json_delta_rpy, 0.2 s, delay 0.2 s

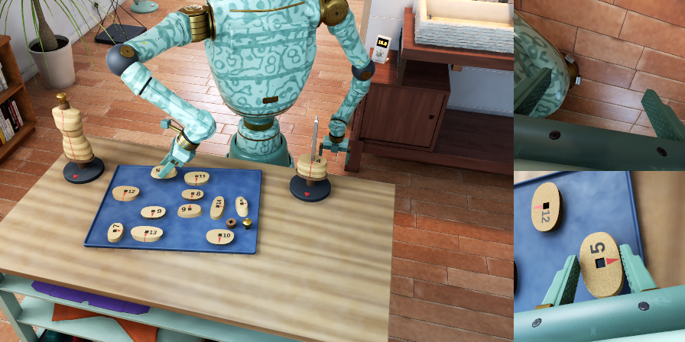R 373 -423 885, -11 -63 -77, -96 25 -7, 49. L 12 358 462, 0 0 -100, 47 88 0, 110. Base. Camera 1567 -459 1862, -73 21 -65, 28 96 0

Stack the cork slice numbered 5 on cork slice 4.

{"right": {"position": {"x": 17.7, "y": 28.7, "z": 29.8}, "rotation": {"roll": -0.2, "pitch": 0.0, "yaw": 12.3}, "grip": 0.39}}
